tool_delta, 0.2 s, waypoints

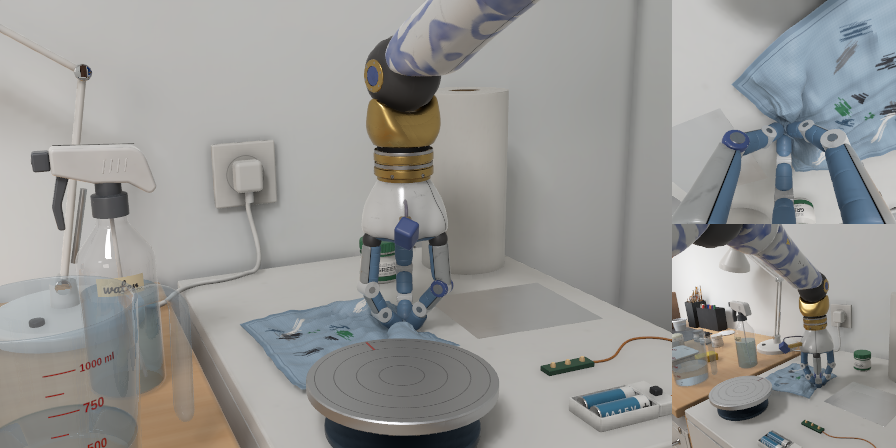R 65 293 754, 0 100 1, -83 0 55, 4, tips 0 -9 147, 10 6 146, -8 5 147. Camera 308, -1 25 97, 100 3 0

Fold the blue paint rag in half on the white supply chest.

R500500504500500500496t500505500i496498500m504498500
